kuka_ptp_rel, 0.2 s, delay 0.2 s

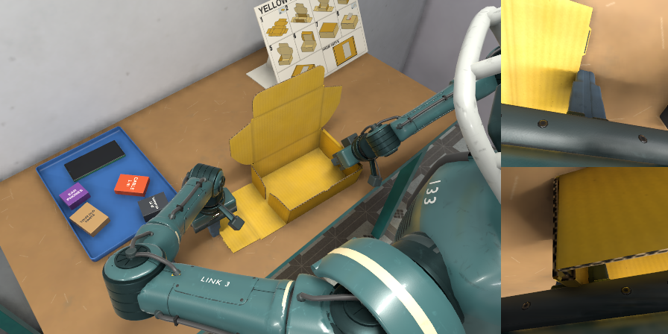R joints 77 43 -117 112 29 -59 95, 463 -179 24, 52 0 -85, 0 100 0, 9. L joints 73 42 -102 89 77 -67 51, 468 219 12, 0 0 -100, 0 100 0, 0. Torso joints 479. Base. Camera 3 415 879, 52 -34 -78, -55 -83 -1

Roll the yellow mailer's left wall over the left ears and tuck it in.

R: PTP_REL {A1 0.00, A2 -0.01, A3 0.00, A4 0.03, A5 -0.02, A6 -0.05, A7 0.02}
R: GRIP(7.3)
L: PTP_REL {A1 1.00, A2 0.34, A3 0.59, A4 1.29, A5 0.46, A6 -1.39, A7 0.56}
